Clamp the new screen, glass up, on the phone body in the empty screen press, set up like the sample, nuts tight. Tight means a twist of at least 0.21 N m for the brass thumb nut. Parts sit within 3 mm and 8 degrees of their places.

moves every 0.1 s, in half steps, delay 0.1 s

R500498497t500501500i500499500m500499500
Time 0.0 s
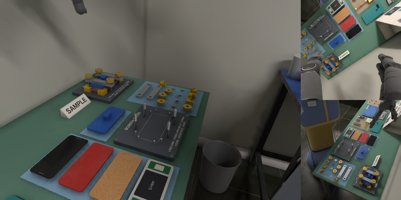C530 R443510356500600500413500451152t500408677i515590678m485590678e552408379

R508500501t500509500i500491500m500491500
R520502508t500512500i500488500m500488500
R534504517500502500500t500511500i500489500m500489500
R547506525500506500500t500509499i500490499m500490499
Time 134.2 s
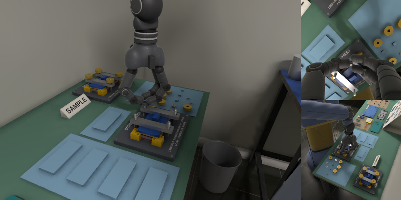C530 R500576374500600500591500541000t500488658i515508658m485512659e581439425

hold
hold
hold
Rt500499500i500503501m500501500
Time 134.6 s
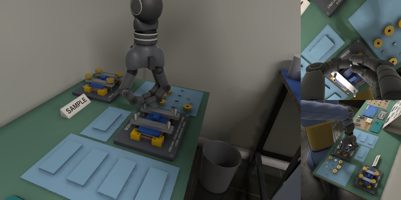C530 R500576374500600500591500541000t500488658i515508658m485512659e581439425

Rt500495501i500508502m500504501
Rt500492501i500510501m500506501
Rm500506501
Ri500505500
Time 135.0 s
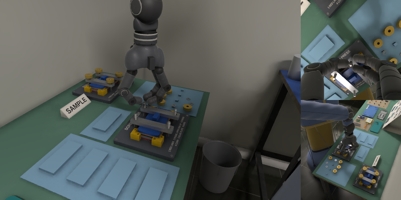C530 R500576374500600500591500541013t500481659i515517660m485517660e581440425

hold
R500498497
hold
R500496497
hold
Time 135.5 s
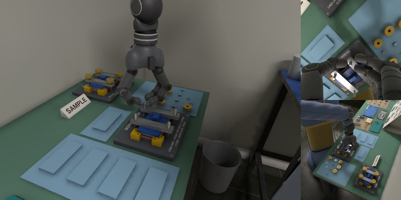C530 R500576374500600500591500541017t500480659i515519660m485519660e581440425

hold
R498496497
hold
hold
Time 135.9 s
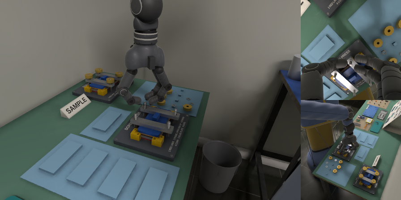C530 R500575374500600500591500541017t500480659i515519660m485519660e581439425

R502486499m500499500
R508474501500502500500
R525470511500512500500
R542478521500526500500
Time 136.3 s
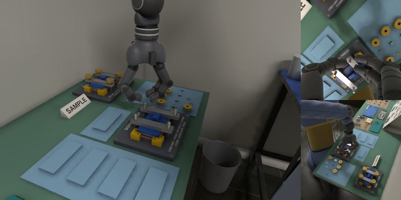C530 R502571375500600500593500538017t500479659i515519660m485519660e585437426

R562498535500544500500e570508529
R576518544500556500500e577522536
R588532551499568498500e589534542
R594536553500576497500
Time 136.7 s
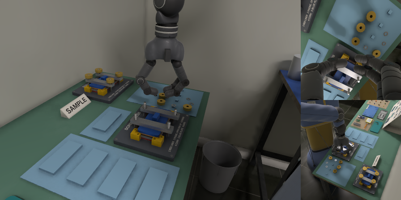C530 R518574385499600500600501499017t500479659i515519660m485518660e602440433

R593536552500574497500
R584530546502566499500
R572526539502554499500e581530521
R559524531500542497500e568524516
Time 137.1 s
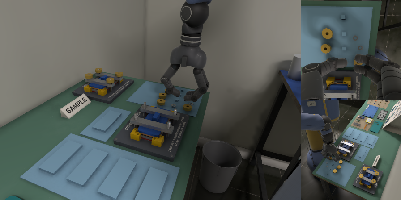C530 R536582395499600500588501452017t500480659i515519660m485518660e622448439

R543516523500524497500e551518510
R532510517502510499500e539514507
R516504508e522506504
hold
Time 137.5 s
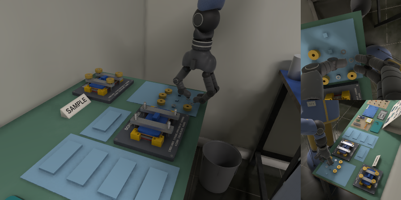C530 R543585400500600500581500442017t500480659i515519660m485518660e631451441

R499498498500500500500
hold
hold
R500504497
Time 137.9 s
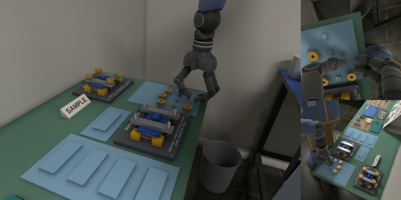C530 R544585400500600500581500442017t500480659i515519660m485518660e631451441

R500512497
R499516498
R499516498
R499514496
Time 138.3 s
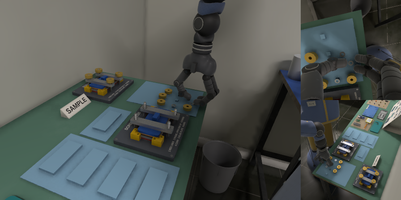C530 R543588400500600500581500442017t500480659i515519660m485518660e630453441

R499510496
hold
Ri500499500
hold
Rt500501500
Rt500504500i500496500m500496500
Rt500505500i500495500m500495500
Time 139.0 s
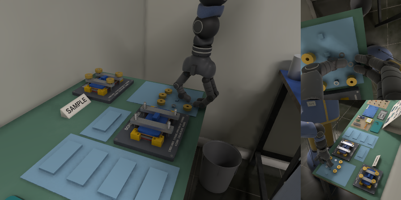C530 R543589400500600500581500442016t500480658i515518660m485519660e630454442

hold
Rt500504500i500496500m500495500
Ri500496500m500495500
Rt500498500i500496500m500500501
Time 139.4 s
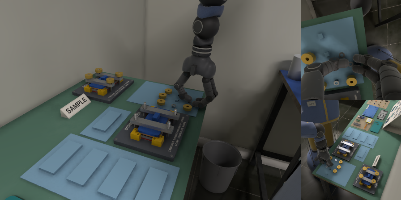C530 R543589400500600500581500442007t500484658i515514660m485515660e629454442

Rt500498500i500496501
Ri500496501
Rt500500501i500501500m500499500
Rt500503499i500499499m500498499
Rt500504499i500499499m500497499
hold
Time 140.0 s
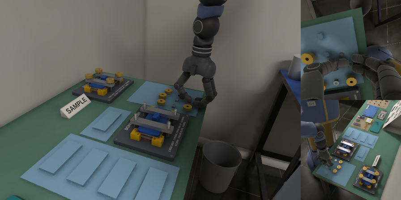C530 R543589400500600500581500442006t500484658i515510659m485514660e629454442

Rm500497499
R500498497i500499500
R500496497
R499490498
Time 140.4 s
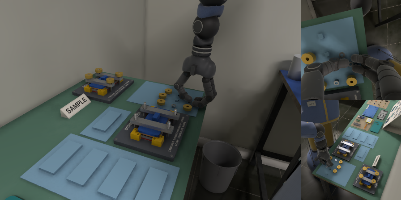C530 R543589400500600500581500442005t500484658i515509659m485514660e630454442

R498484497
R496478491
R493474483500502500500
R485470472499508498500e481478491
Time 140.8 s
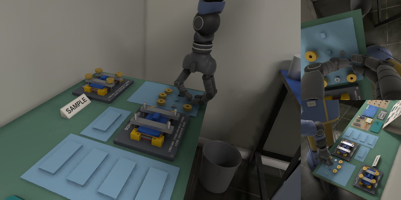C530 R543586399500600500581500442005t500485658i515509659m485515660e630453441

R478468459499516498500
R471466445502524499500
R466466436502530499500i500499500m500495498
R459462426500536500500
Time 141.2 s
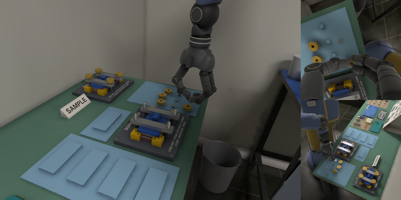C530 R537579388500600501570500429004t500485658i515509659m485514660e619446438

R456460421498538501500e436474479
R460464423499536498500
R463470431499532498500
R468482442498526501500
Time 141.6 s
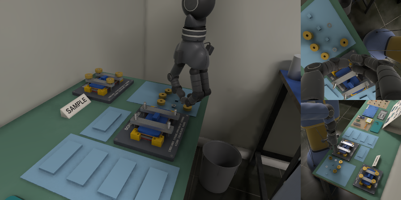C530 R528571372501600500549500413004t500484659i515508659m485514661e604440433

R476492453498518501500
R484506467
R490514483500504500500
R494512492
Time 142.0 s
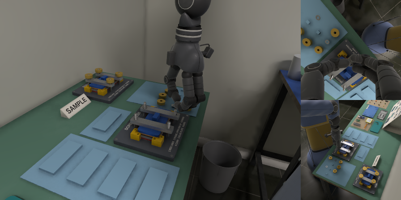C530 R525572365500600500541500409004t500484659i515508659m485514661e597441432

hold
hold
hold
R500500497
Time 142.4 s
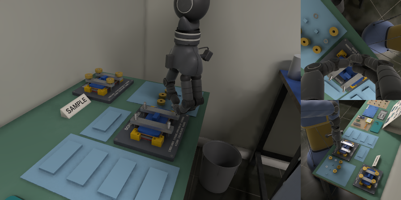C530 R524573365500600500541500409004t500484659i515508659m485514661e596442432

R500504497e503500500
R500506497
R499504496
R499504496
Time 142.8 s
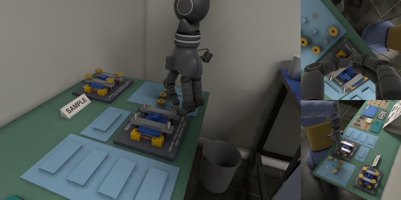C530 R524574365500600500541500409004t500484659i515508659m485514661e595442431

R499504498
R499506498
R499506498
hold
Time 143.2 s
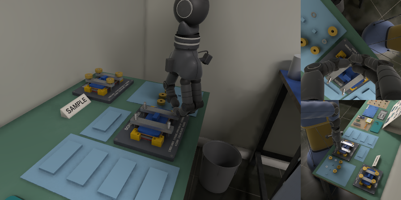C530 R524576365500600500541500409004t500484659i515508659m485514660e594443432

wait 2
Rt500502499m500498499
Rt500499500m500499500
Rt500498500i500502500m500502500
Rt500497500i500503500m500503500
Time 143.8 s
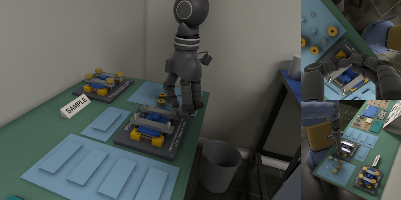C530 R524576365500600500541500409004t500484659i515508659m485514661e594443432

Rt500494500i500510500m500506500
Rt500497500i500509501m500504500
Rt500498500
Ri500504501
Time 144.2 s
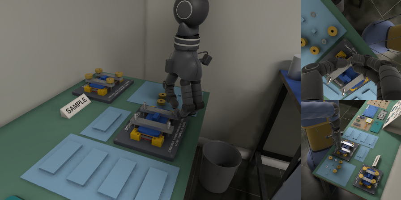C530 R524576365500600500541500409016t500479659i515516659m485519661e594443432

hold
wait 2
R500496497
hold
hold
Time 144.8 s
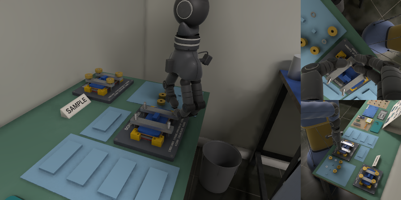C530 R525576365500600500541500409017t500479659i515519660m485519661e595443432

hold
R499486498t500501500m500499499
R501474504500502500500
R510470520500506500500
R519478538500512500500
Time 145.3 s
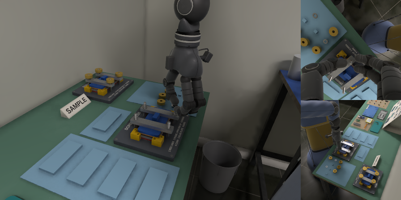C530 R525573365500600500540500409016t500480659i515519660m485519660e596442432

R526496557500520500500
R531516571500528500500e571520523
R536530585502536499500
R539536590502538499500
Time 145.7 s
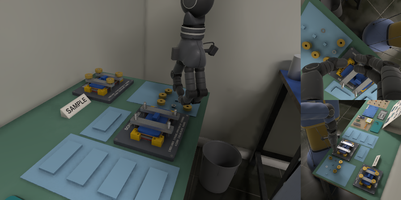C530 R530572377500600499527500404016t500480659i515519660m485518660e610443435

R539536585502536499500
R536532578502532499500e570534519
R530526567502528499500e561524513
R524522554503522500500
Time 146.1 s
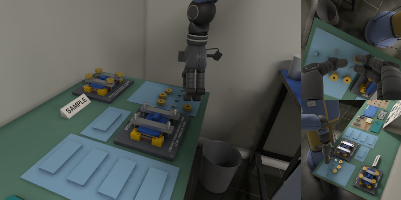C530 R538580396500600499501499400016t500480659i515519660m485518660e626450440

R517516542503512500500
R514510530
R508504514502502499500
hold
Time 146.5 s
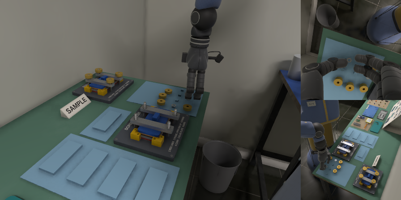C530 R543585407500600500490500400016t500480659i515519660m485518660e634454442

hold
R499504498
R499512498
R500518497
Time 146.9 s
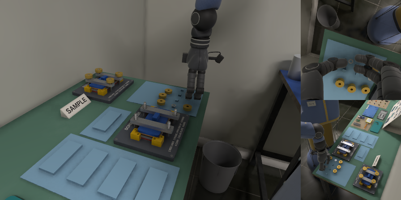C530 R543586407500600500490500401016t500480659i515519660m485518660e634455442

R499516498
R499514498
R500510497
R500504497
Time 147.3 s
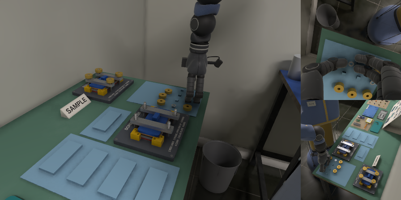C530 R543589407500600500490500401016t500480658i515519660m485518660e633458443

hold
hold
R499502496t500504500i500495500m500496500
hold
R499500496m500496500
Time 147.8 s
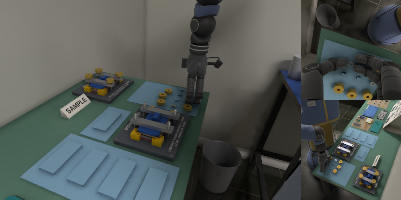C530 R543589407500600500490500401011t500482658i515516660m485516660e633458443

Rt500503500i500495500m500496500
Rt500503501m500496501
Ri500496501m500496501
Rt500498500i500496500m500501500
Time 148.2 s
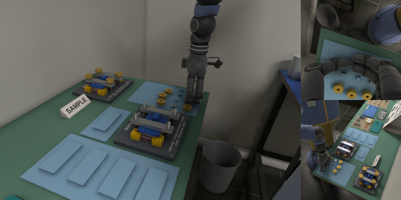C530 R543589407500600500490500401006t500484659i515512660m485514661e633458443

R499498496i500495500
R500492497t500502499i500500499m500498499
R499484496t500504499i500500499m500496499e508488497
R496476488
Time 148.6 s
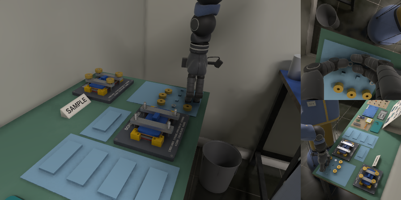C530 R543588406500600500490500401004t500485658i515509659m485513660e633456442

R491470477500498500500t500503500i500497500m500498500
R483468463500494500500t500504501i500497501m500496501
R476468446500490500500t500504501m500496501
R468468427500482500500t500504500e446474489
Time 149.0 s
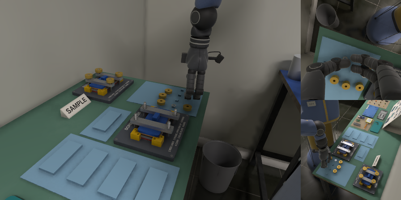C530 R540582399500600500494500400000t500489659i515507660m485509660e628452441

R462464412500476500500t500501499i500498499m500499499e432468484
R457460398500470500500t500502498i500497498m500498498e418466478
R454458390499468498500i500498499m500498499e410466473
R453458386497466500500t500502499e409466469
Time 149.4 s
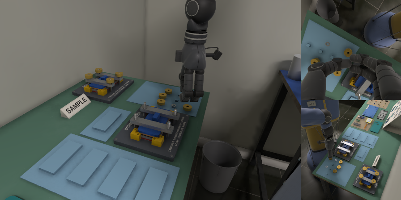C530 R531574379500600501515501401000t500491657i515505659m485506659e610444436

R454460388497466500500e410466463
R459464397498470501500t500501500m500501500
R461474410498476501500
R468496427497482500500
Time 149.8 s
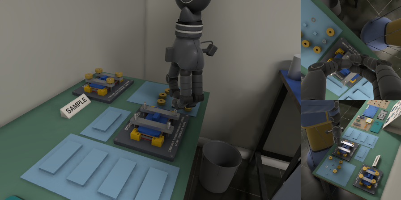C530 R522567357500600501536501407000t500491658i515505659m485507659e590437427

R475518444499488498500
R487530468500494500500m500499500
R494528485t500502499e481522504
R499516496e499512506
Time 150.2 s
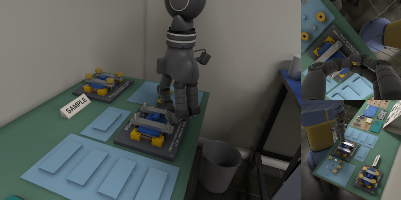C530 R519572349500600500541500409000t500492658i515505659m485507659e580440425

R500504497t500501500
Rt500499500
Rt500500499
Rt500500499
R499496498t500501500i500499500
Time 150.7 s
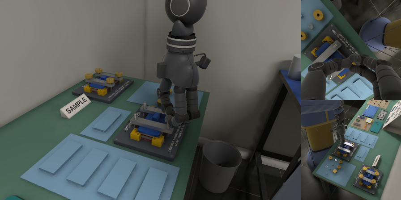C530 R519573349500600500541500409000t500491657i515505659m485506659e579440424

R500486500t500498500i500503500m500503500
R502474506t500493501i500509501m500508501
R511472522500504500500t500489502i500512501m500511501
R519478540500510500500t500491501i500511501m500510501
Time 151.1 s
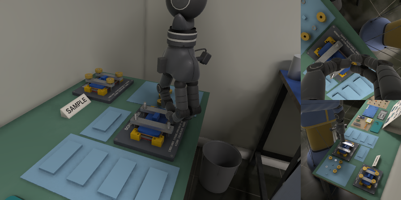C530 R520569352500600500540500408004t500485658i515512660m485513660e584438425

R527496562500516500500m500506500
R532514576500522500500i500503500e580518536
R538528591500528500500e588528541
R542532600500530500500e598536541
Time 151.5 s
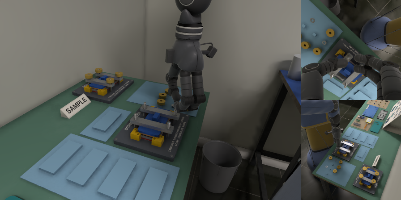C530 R526571368500600500525500403016t500480659i515518660m485518660e601441433

R545536605502532499500e599542540
R545536605502532499500e596542532
R541534596502530499500e587536526
R537530587503526500500e577532519
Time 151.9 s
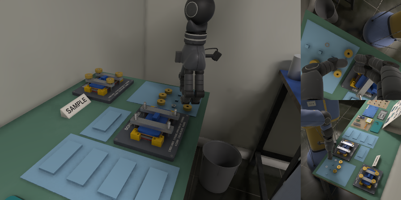C530 R535578388500600499505499400016t500480659i515519660m485518660e617447438

R532524573503522500500
R526518560502516499500
R520514545502508499500
R512510531
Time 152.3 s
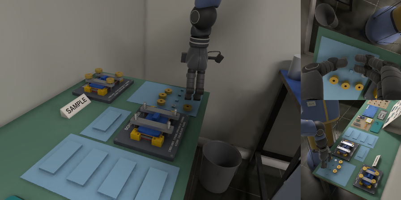C530 R542584403500600499491499400016t500480659i515519660m485518660e631453442

R506504515
hold
hold
hold
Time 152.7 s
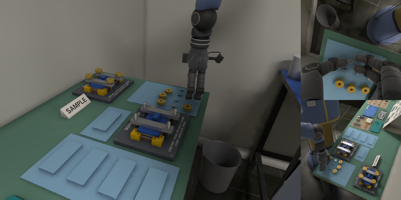C530 R543585407500600499490499400016t500480659i515519660m485518660e635455442

R500504497
R502512499502502499500
R499516498
R498516497
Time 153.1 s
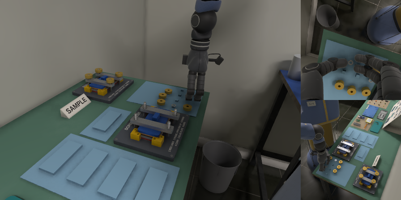C530 R543587407500600500490500401016t500480659i515519660m485518660e633456443

R499512498
R499508498
R500504497
Re503502500
